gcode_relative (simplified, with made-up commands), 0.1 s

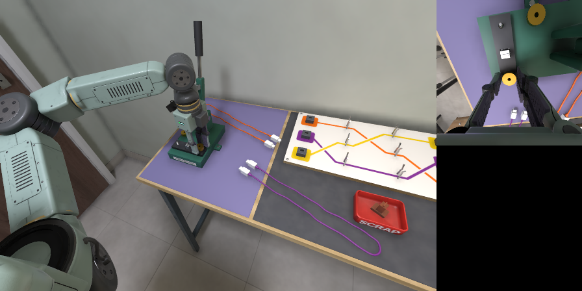R 639 -105 868, 0 0 -100, 92 -40 0, 30. Camera 203 -301 1328, 67 21 -71, 18 -98 -11

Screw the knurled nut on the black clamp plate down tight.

G91 G1 X-0.1 Y0.1 Z-0.4 A0.0 B-0.1 C-11.6 S0.0
